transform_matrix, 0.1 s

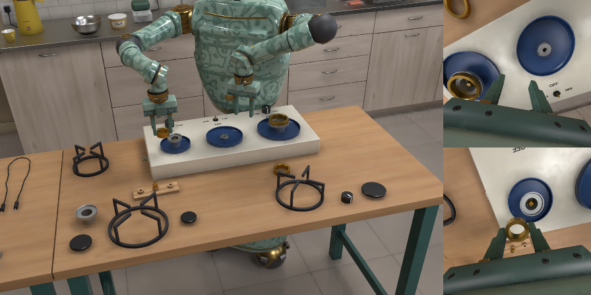R 549 -97 150, 0 1 -100, -57 82 0, 43. L 327 120 147, 0 0 -100, -1 -100 0, 47. Base. Camera 1741 659 947, -77 -35 -53, -39 92 -4
right matrix: -0.820 -0.572 0.003 0.549 -0.572 0.820 0.005 -0.097 -0.005 0.003 -1.000 0.150; gripper: 0.043
left matrix: 1.000 -0.009 -0.002 0.327 -0.009 -1.000 -0.003 0.120 -0.002 0.003 -1.000 0.147; gripper: 0.047
base: 0.000 0.000 0.000

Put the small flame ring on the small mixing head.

right matrix: -0.820 -0.572 -0.006 0.513 -0.572 0.820 -0.006 -0.086 0.008 -0.001 -1.000 0.143; gripper: 0.032
left matrix: 1.000 -0.009 -0.002 0.341 -0.009 -1.000 -0.003 0.175 -0.002 0.003 -1.000 0.146; gripper: 0.087
